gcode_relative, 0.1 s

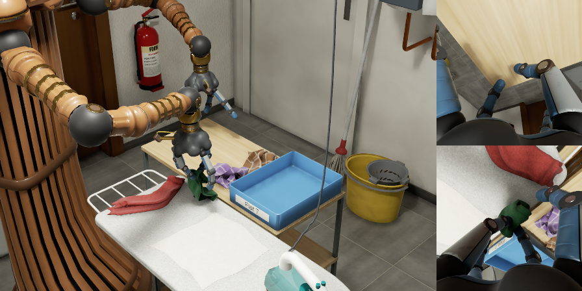R 571 -42 999, 1 4 -100, 47 88 4, 4, tips 0 -3 179, 80 0 179, 2 21 176, -80 0 179. L 417 412 979, 0 0 -100, -15 -99 0, 34, tips 0 27 179, 146 0 157, 0 -27 179, -146 0 158. Base. Camera 1269 -1575 2124, -32 80 -52, 93 36 -2

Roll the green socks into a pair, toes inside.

T1 G91 G1 X-4.0 Y-5.8 Z-6.8 A-0.6 B0.5 C0.0 S0.0
T2 G91 G1 X0.0 Y0.0 Z0.0 A0.0 B0.0 C0.0 S34.2
